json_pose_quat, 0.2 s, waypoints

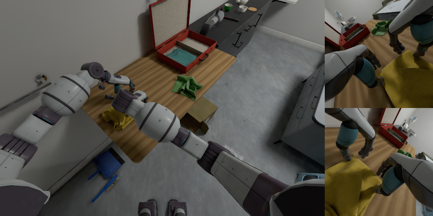R 577 141 43, 3 6 -100, 89 -45 0, 37, tips 21 29 153, 30 87 155, 6 87 155. L 676 231 44, -7 -4 -100, -55 84 1, 37, tips 21 -29 153, 30 -87 155, 6 -87 154. Base. Head 0 56. Camera 112 0 727, 56 0 -83, 0 -100 0
{"right": {"position": [0.577, 0.141, 0.043], "rotation": [0.019, -0.851, -0.524, -0.027], "gripper": 0.037, "thumb": [0.021, 0.029, 0.153], "index": [0.030, 0.087, 0.155], "middle": [0.006, 0.087, 0.155]}, "left": {"position": [0.676, 0.231, 0.044], "rotation": [0.037, 0.286, -0.957, 0.008], "gripper": 0.037, "thumb": [0.021, -0.029, 0.153], "index": [0.030, -0.087, 0.155], "middle": [0.006, -0.087, 0.154]}, "base": [0.000, 0.000, 0.000], "head": [0.001, 0.980]}

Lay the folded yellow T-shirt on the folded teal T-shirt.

{"right": {"position": [0.577, 0.141, 0.033], "rotation": [0.019, -0.851, -0.524, -0.028], "index": [0.030, 0.088, 0.155]}, "left": {"position": [0.676, 0.231, 0.034], "rotation": [0.030, 0.282, -0.959, 0.014], "thumb": [0.022, -0.029, 0.153]}}
